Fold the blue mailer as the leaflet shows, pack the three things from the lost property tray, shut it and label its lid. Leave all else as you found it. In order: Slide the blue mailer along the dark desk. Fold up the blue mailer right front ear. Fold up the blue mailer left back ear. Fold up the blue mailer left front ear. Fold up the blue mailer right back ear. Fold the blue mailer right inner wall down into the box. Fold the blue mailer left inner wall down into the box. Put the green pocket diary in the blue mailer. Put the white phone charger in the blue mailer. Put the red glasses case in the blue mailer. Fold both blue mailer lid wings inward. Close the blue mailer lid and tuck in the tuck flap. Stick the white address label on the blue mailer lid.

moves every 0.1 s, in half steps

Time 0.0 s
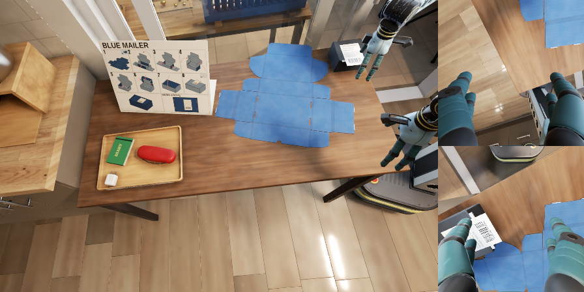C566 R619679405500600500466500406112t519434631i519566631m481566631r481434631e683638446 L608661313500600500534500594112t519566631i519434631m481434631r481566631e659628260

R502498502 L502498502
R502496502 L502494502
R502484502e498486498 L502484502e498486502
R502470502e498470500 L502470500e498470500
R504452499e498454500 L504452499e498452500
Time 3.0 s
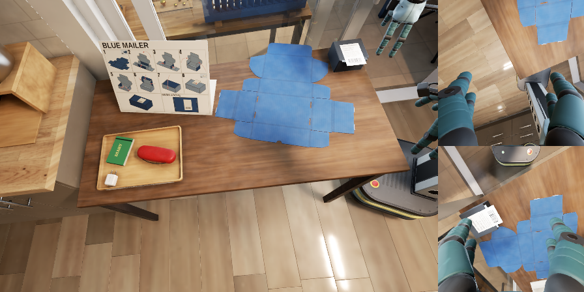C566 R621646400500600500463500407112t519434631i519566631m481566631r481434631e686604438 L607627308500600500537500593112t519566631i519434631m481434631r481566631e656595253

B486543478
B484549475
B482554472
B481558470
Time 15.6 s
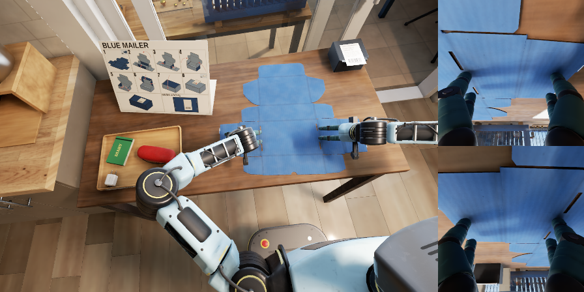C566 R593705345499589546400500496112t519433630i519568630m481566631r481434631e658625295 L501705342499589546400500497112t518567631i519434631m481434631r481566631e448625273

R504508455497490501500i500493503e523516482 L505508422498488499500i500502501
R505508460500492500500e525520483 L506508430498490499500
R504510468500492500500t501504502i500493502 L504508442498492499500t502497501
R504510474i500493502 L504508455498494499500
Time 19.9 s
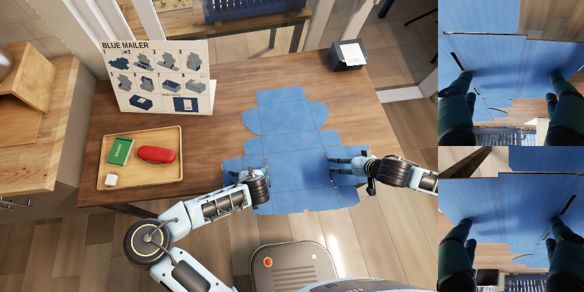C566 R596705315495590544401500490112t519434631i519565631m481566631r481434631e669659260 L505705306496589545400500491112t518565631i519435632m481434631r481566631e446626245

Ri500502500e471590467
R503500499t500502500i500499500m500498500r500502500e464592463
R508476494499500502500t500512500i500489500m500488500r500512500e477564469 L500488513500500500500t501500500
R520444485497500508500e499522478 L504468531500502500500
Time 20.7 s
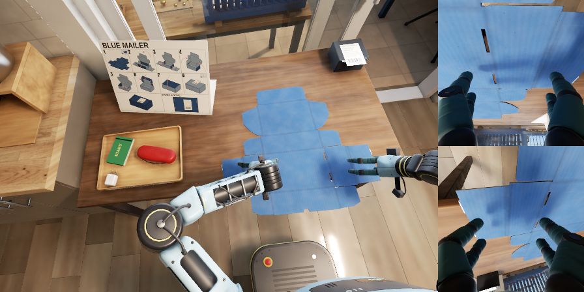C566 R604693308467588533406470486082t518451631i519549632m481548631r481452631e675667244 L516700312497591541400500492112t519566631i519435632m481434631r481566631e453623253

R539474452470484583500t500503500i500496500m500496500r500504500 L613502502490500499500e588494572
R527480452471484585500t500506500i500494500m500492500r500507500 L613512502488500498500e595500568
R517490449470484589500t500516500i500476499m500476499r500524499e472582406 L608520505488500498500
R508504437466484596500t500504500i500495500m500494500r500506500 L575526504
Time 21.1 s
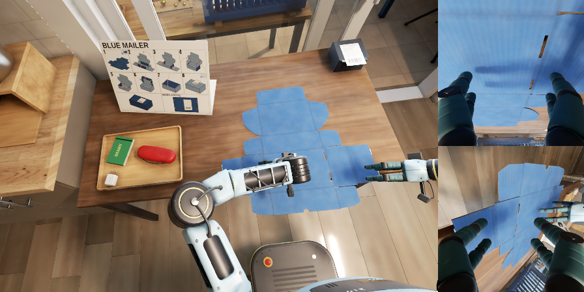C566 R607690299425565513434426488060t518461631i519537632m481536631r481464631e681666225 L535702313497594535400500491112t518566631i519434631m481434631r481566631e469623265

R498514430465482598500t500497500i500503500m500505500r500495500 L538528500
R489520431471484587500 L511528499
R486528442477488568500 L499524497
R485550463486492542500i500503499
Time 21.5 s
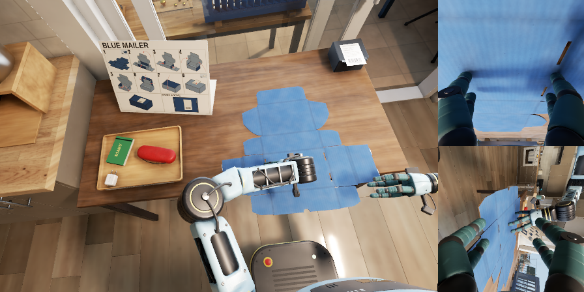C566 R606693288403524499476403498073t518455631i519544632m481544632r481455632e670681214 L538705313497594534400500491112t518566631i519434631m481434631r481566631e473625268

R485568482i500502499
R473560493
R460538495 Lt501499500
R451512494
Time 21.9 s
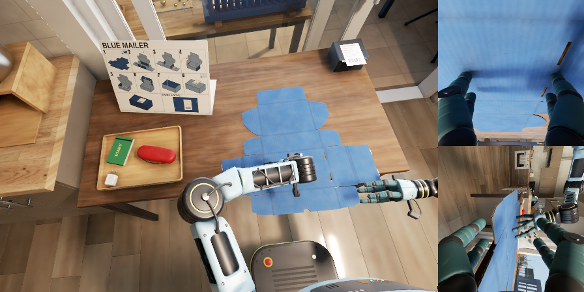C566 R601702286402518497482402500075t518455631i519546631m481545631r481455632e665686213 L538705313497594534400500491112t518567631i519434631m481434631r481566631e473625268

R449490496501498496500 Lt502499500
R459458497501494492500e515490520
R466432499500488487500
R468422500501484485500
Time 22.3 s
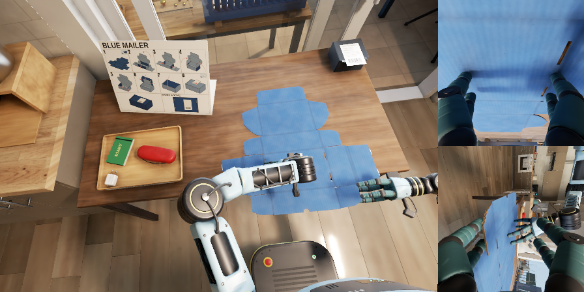C566 R594695286403524492476403499075t518454631i519546631m481545631r481454631e666686215 L538705313497594534400500491112t518567631i519434631m481434631r481566631e473625268

R460428501503480486500 Lt502498501
R448442497503478486500
R439458492502478488500
R432474488502482488500r500503500 L497512497500500500500
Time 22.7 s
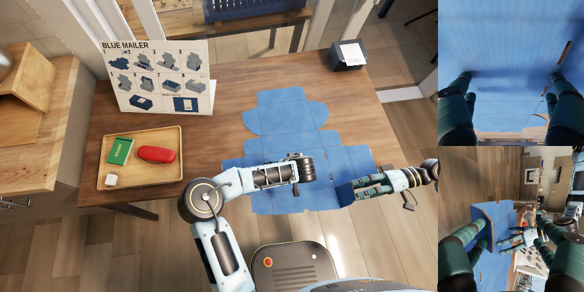C566 R585686285407532481469405494075t518454631i519546631m481545631r481452631e668683227 L538705313497594534400500492112t519567631i519434631m481434631r481566631e473625268

R429488485503486491500
R428502482503488491500
R428514482503490491500 Lt502497501
R431528485503492492500r500503500
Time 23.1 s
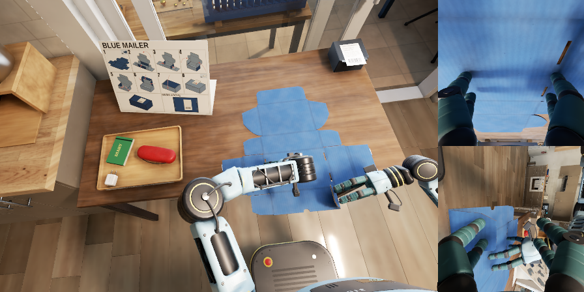C566 R573687283411538475464407490075t518454631i519546631m481545631r481454631e665685235 L538705313497594534400500492112t519567631i519434631m481434631r481566631e473625268

R438540490503494492500
R451546494503496492500 Li500500501
R465542499502496494500
hold
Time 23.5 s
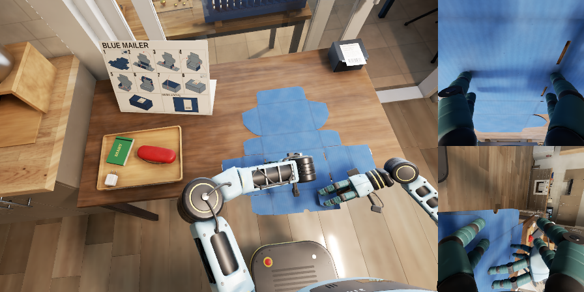C566 R565694282413541472461409488075t518455631i519546631m481545631r481457631e660688238 L538705313497594534400500492112t519566631i519433631m481434631r481566631e473625268

R499504502r500499500
R522470503499504502500r500498500
R545448504498506506500
R561448508497508509500 Lt502497502i500501500
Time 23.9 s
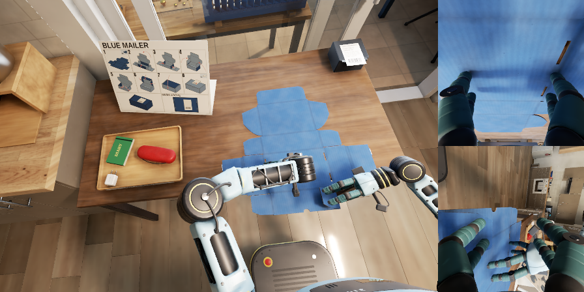C566 R570689283412540474462408489075t518455631i519546631m481545631r481456631e661687238 L538705313497594534400500492112t519566631i519433632m481434631r481566631e473625268

R571462509496510511500r500498500
R577478509498510512500r500498500
R573488508499510510500
R551496506 Li500501500
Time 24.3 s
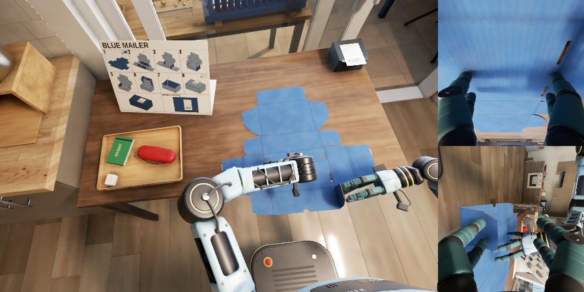C566 R582685284408534479467406492075t518455631i519546631m481545631r481454631e667683231 L538705313497594534400500492112t519566631i519434631m481434631r481566631e473625268

R525498502499504504500
hold
Lt501497501i500501500
hold
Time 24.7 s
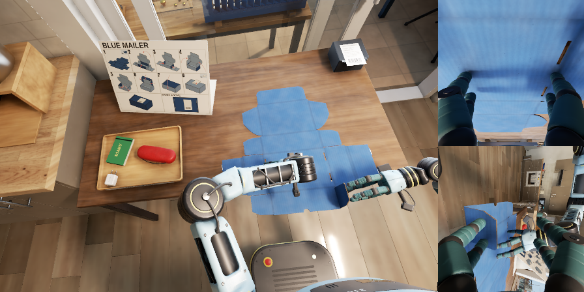C566 R584685284408533480468405493075t518455631i519546631m481545631r481454631e668683228 L538705313497594534400500491112t519567631i519434631m481434631r481566631e474625268

hold
Lt502496500
hold
R497500501
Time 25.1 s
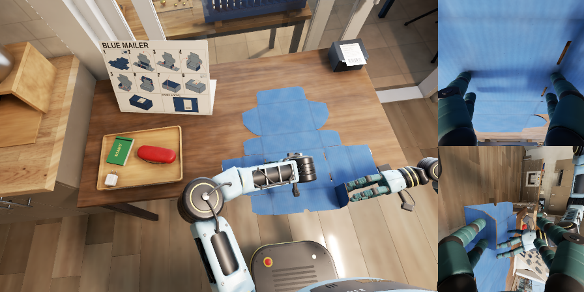C566 R584685284408533480468405493075t518455631i519546631m481545631r481454631e668683228 L538705313497594534400500492112t519566630i519433630m481434631r481566631e474625268

Li500502501
L499512497t502496502
hold
Li500503502
hold
Rt500498500i500501500m500502500r500499500 Lt501495502i500504502m500501500r500499500
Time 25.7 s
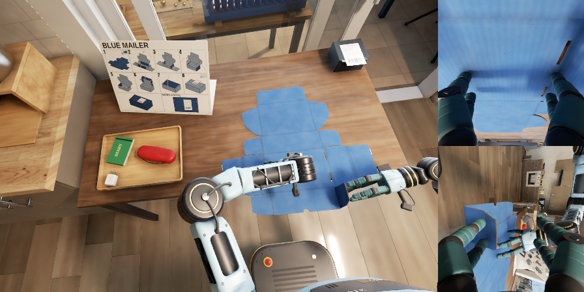C566 R584685285408533480468405493075t518455631i519546631m481545631r481454631e668683229 L538705313497594534400500492112t519566631i519433631m481434631r481566631e473625268

R507478504t500486500i500513500m500514500r500487500 L487490502t500486501i500513501m500512500r500488500
R521444513t500480500i500519501m500521500r500480500 L470458509i500513500
R525428525506504487500i500518500 L436438514503500492500m500511500r500489500
R514436539517510468500t500491499m500511499 L400438515501500484500t500490499i500510499m500511499r500489499
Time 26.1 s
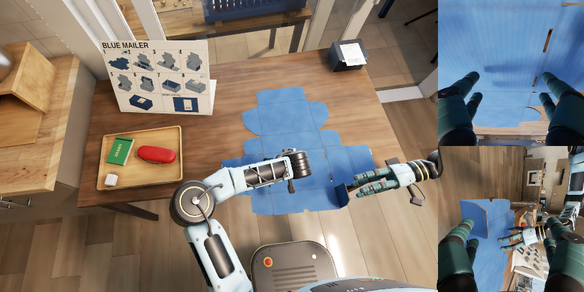C566 R587677288409536482464407492112t518436631i519563632m481564632r481436631e670680231 L532699315499594534400502492091t519553632i519446631m481446631r481554631e469623265

R496458545529518446500 L371452514501500473500t500497500i500509500m500510500r500491500
R478472547539524429500 L357466518499500464500t500496500i500504500m500504500r500496500e376520391
R459486539542528424500 L358470526499502453500t500497500i500505500m500504500r500496500e391530385
R442498529542530424500 L365470537500502443500t500493500i500509500m500509500r500490500e414540393
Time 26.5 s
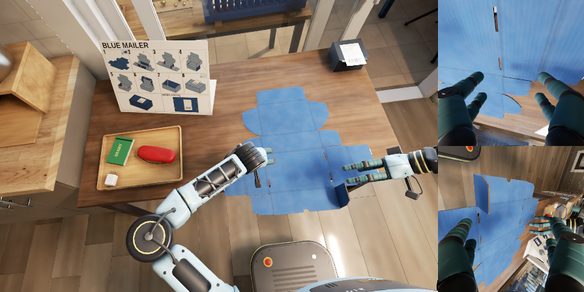C566 R584674296430571503429432482112t518434631i519566631m481566631r481434631e673669245 L509693318521592533403525492078t519547631i519452631m481453631r481547631e448625248

R420514518541530427500 L375472545500502430500t500483499i500526498m500526498r500474498e438546409
R399528513541528429500 L387476549501500422500t500495500i500508500m500509500r500491500
R387540502540526431500 L408482549501500416500t500504500i500494500m500494500r500506500
R386550489537524434500e334472626 L435490548502500412500i500487500r500514500
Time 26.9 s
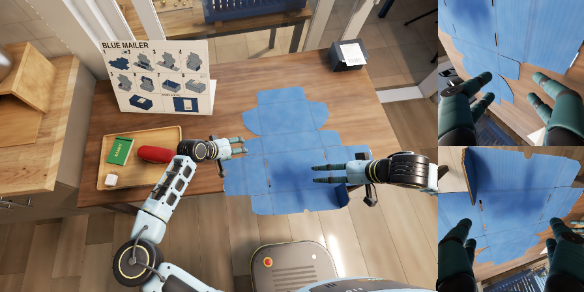C566 R568680299467590530406471484112t518434631i519566631m481566631r481434631e656668268 L492689326560574531424565492064t519542631i519461631m481462631r481538631e440634236

R399566475534520442500e349452597 L463496549505500411500
R417584466529516453500e373444571 L484500554505500411500e539594549
R445600469522510467500e414456543 L499504552505500423500e552602558
R473610478e456486517 L511510542503500440500e557592555
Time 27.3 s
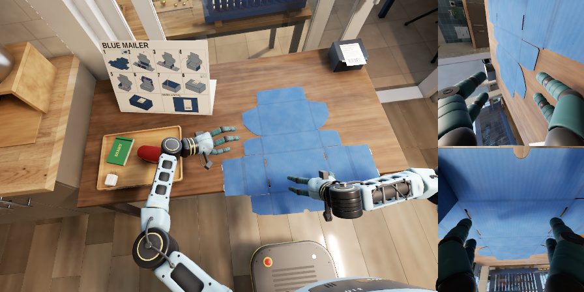C566 R555694295495589546400499491112t518434631i519566631m481566631r481434631e633660282 L488688336587537532463593493074t519545631i519455631m481455631r481545631e444647242

R493596489 L521520530501500458500e554572546
R503568492 L530532518501502473500e552562539
R502540494 L532540513500502481500e551552532
R501524496 L529542508501500485500e544546525
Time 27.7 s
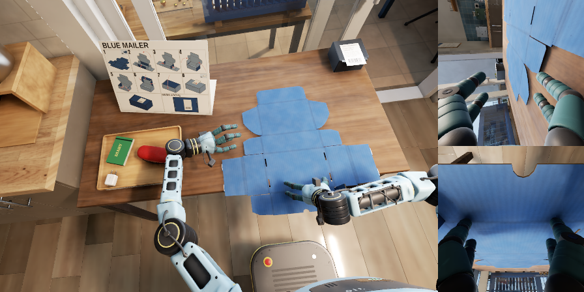C566 R554705294496588547400500491112t518434631i519566631m481566631r481434631e632661282 L492693340592522532479598494074t519545631i519455631m481455631r481545631e453659249

R501516498 L521532505e534534518
L515518501499500496500
hold
hold
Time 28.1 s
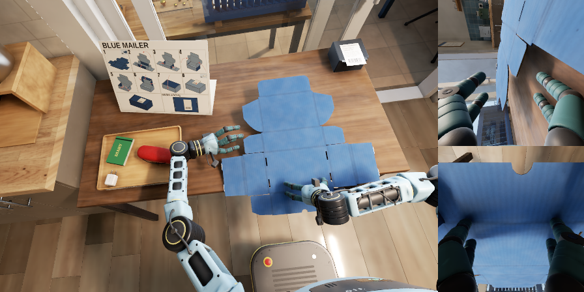C566 R554707294496588547400500491112t518434631i519566631m481566631r481434631e632662281 L494696340593519532482598494074t519545631i519455631m481455631r481545631e457663251

Rt500500501
hold
Rt501501501
hold
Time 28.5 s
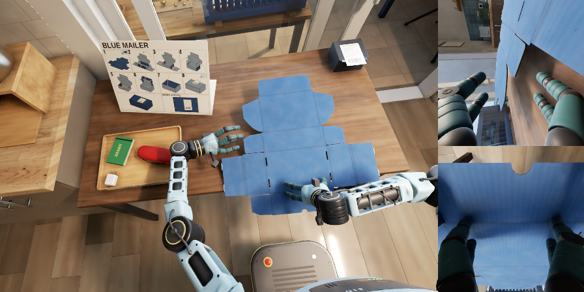C566 R554707294496588547400500491112t518434631i519566631m481566631r481434631e632662281 L494696340593519532482598494074t519545631i519455631m481455631r481545631e457663251

L503498499
hold
hold
Rt500501500 L507498498
Ri500501500 L527498501
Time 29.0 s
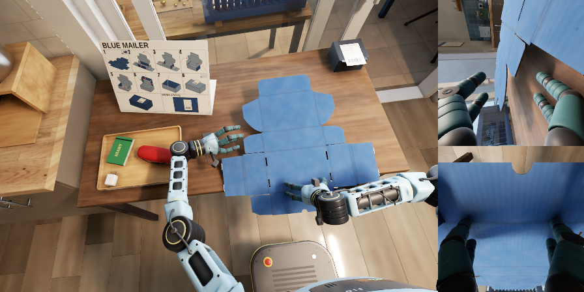C566 R554707294496588547400500491112t519434631i519566631m481566631r481434631e632662281 L495696340593519531482598494074t519545631i519455631m481455631r481545631e457663251

L548500501
Rt500501500 L564500505e508520494
R500498500498500499500 L565498503e510526495
R497478516492500499500 L546498503
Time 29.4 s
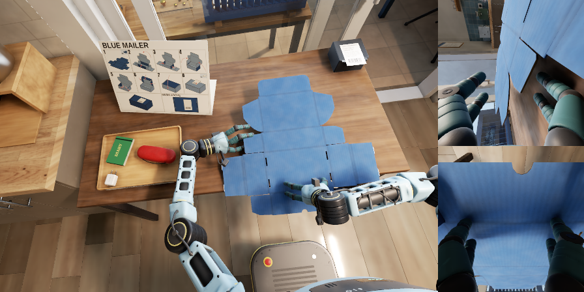C566 R554707294496589546400500491112t519434631i519566631m481566631r481434631e632662281 L504696341593519531482598494074t519545631i519455631m481455631r481545631e458665250

R494460538480500497500 L523496499
R482466572459500497500
R470484595439500494500i500499500
R466500596432500496500t500499500
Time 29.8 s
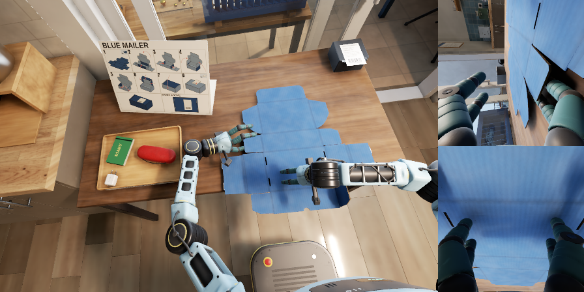C566 R551703306500598522400501491112t519435631i519566631m481566631r481434631e628658283 L506696341593519532482598494075t519546631i519455631m481455631r481545631e458667249

R469508580440500497500
R480516548462500500500
R491522520
R499526504 L501492496499502502500
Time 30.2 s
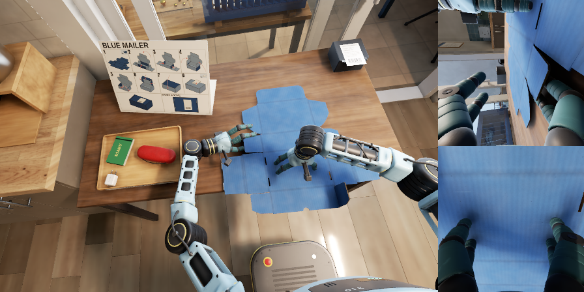C566 R547706314500600500400500491112t519433631i519566631m481566631r481434631e618657284 L506696341593519532482598494075t519546631i519455631m481455631r481545631e458667249

R503526499 L499486496501504504500t500499499
R503520499500500500500 L499478496e501496503
Rt500501500 L504470495501504504500e499498497
L518462497501502504500t500497500e493496496
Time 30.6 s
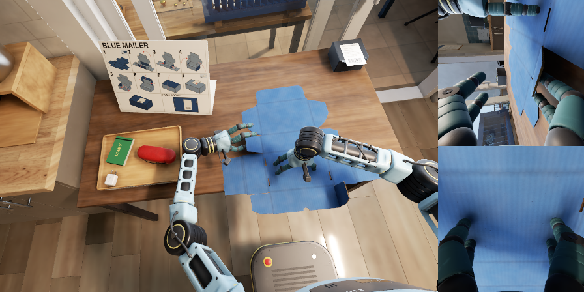C566 R547707314500600500400500491112t519433631i519566631m481567631r481433631e618658284 L506693340593521530479598494076t519547630i519455631m481455631r481545631e458666249

Rm500499500 L534454499501500504500e485490493
L544454500501496504500
L550462502499496504500
Rt500502501 L553472505498496506500t499497501
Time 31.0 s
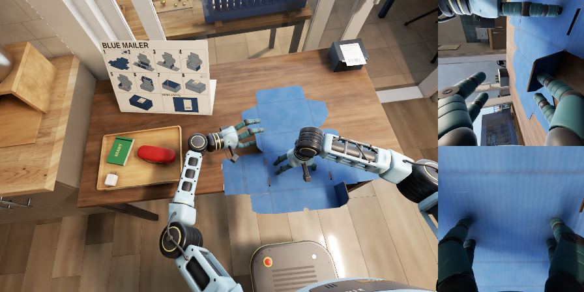C566 R547707314500600500400500491112t519433630i519566631m481567631r481433631e618658284 L513686341592524531477597494075t519546630i519455631m481455631r481545631e455664248

Rm500499501r500502501 L559482507496494505500
L563494508495494509500
Rt500503501 L566504510492494510500
Rm500498501 L566514510492494510500t501499500
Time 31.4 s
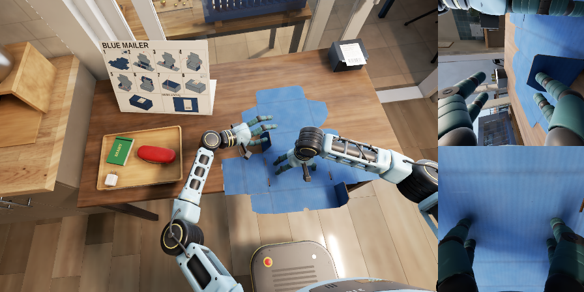C566 R547707314500600500400500491112t519433631i519566631m481567631r481433631e618658284 L523685342590530533472595490073t518544631i519455631m481455631r481545631e456663250

L564524509494494511500
L555530506494494511500
Rr500502501 L547536505496494511500e516498516
Rt500503502i500499501 L535538503497496509500t500501500e515498513
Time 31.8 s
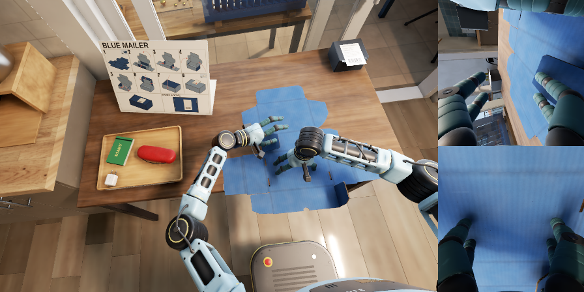C566 R547707314500600500400500491112t519434631i519567631m481567631r481434631e618658284 L532691344586536535466593486073t519544631i519455631m481455631r481545631e459663252

L524534504497496508500
Rm500497501 L506510500499498502500t500502500
Rr500502501 L486484497501500496500
Rt500503501 L463460496503504491500
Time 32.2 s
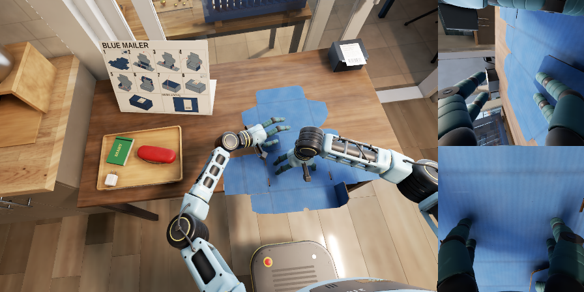C566 R547707314500600500400500491112t519434631i519567631m481567631r481434631e617658284 L533692344586537536466593486074t519545631i519455631m481455631r481545631e460663253

L445450494504506487500t500502500
L430462494505508485500
Ri500498500 L423480491505508485500
Rm500497501 L423494491504508487500
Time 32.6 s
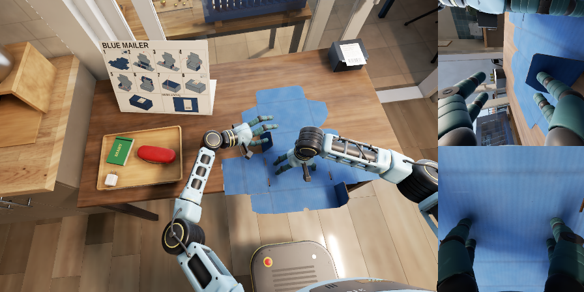C566 R547707314500600500400500491112t519434631i519566631m481567631r481434631e617658284 L521686342590529533473596490075t519546631i519455631m481455631r481545631e457663250

Rr500503500 L427502492506508489500t500499500e494502492
L451502496t500499500
Rt500504501 L475500498
Ri500498501r500503501
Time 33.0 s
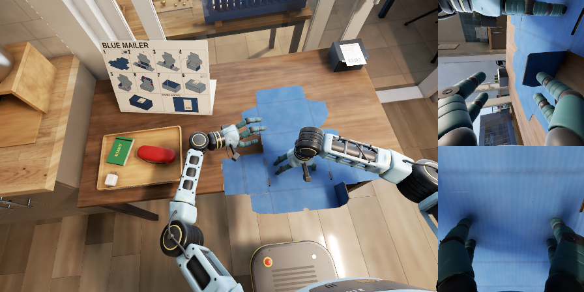C566 R547707314500600500400500491112t519434631i519566631m481567631r481434630e617658284 L513686341592525531477597492074t519545631i519455631m481455631r481545631e456664249

hold
Rm500496502r500503502
hold
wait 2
L502502501
